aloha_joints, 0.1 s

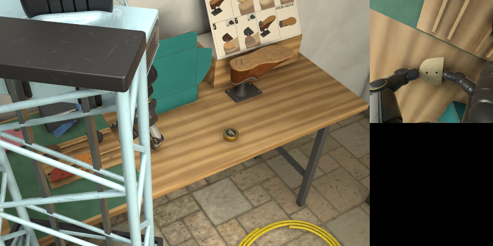R joints -20 95 -17 98 -51 -23 13, 522 23 9, 2 2 -100, 52 85 3, 52, tips 0 -39 161, 30 122 159, 0 36 163, -30 122 159. Torso joints 954. Base. Camera -554 -277 1095, 74 10 -67, 16 -99 2
[-0.357, 1.665, -0.290, 1.702, -0.897, -0.393, 0.231, 0.34, 0.000, -0.039, 0.161, 0.030, 0.122, 0.159, 0.000, 0.036, 0.163, -0.030, 0.122, 0.159, 0.954, 0.000, 0.000, 0.000]

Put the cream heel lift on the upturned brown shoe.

[-0.343, 1.661, -0.280, 1.696, -0.922, -0.375, 0.241, 0.32, 0.000, -0.036, 0.159, 0.030, 0.125, 0.157, 0.000, 0.034, 0.161, -0.030, 0.125, 0.157, 0.954, 0.000, 0.000, 0.000]
